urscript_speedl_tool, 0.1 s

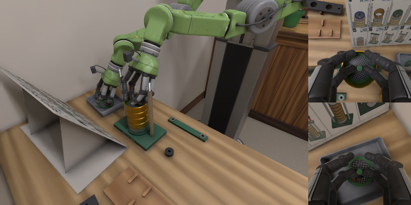R -247 429 600, -48 85 -21, -41 0 91, 20, tips 19 -18 147, 18 18 147, -18 18 147, -18 -18 147. L -77 312 430, -36 85 -39, -73 0 69, 16, tips 19 16 147, 18 -16 147, -18 -16 147, -18 16 146. Camera 464, -2 60 80, 100 3 0

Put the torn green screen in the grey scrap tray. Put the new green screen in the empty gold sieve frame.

speedl(in_tool([0.000, 0.000, 0.000, 0.00, 0.00, 0.00]), a=5) # right
rq_move(215) # right
set_thumb([0.000, 0.000, 0.000]) # right
set_index([0.000, 0.000, 0.000]) # right
set_middle([0.000, 0.000, 0.000]) # right
set_ring([0.000, 0.000, 0.000]) # right
speedl(in_tool([0.025, -0.002, -0.040, 0.00, 0.00, 0.00]), a=5) # left
rq_move(221) # left
set_thumb([0.000, 0.000, 0.000]) # left
set_index([0.000, 0.000, 0.000]) # left
set_middle([0.000, 0.000, 0.000]) # left
set_ring([0.000, 0.000, 0.000]) # left
